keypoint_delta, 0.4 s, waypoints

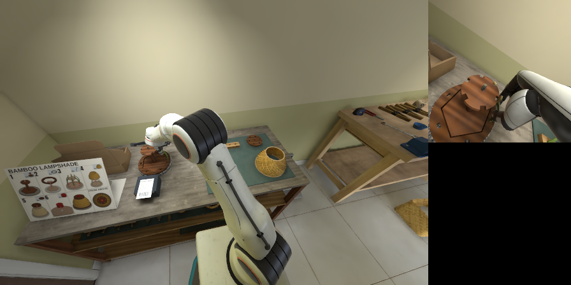R -342 692 618, -9 100 4, -23 -6 97, 4, tips 21 48 176, 22 86 178, 9 62 95, -14 58 84, -31 57 76. Base. Camera 822, 0 71 71, 100 0 0

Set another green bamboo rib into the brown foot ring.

R514500502486499494484498503t500499500i500499500m500500509r500500508l501499508 B500500500
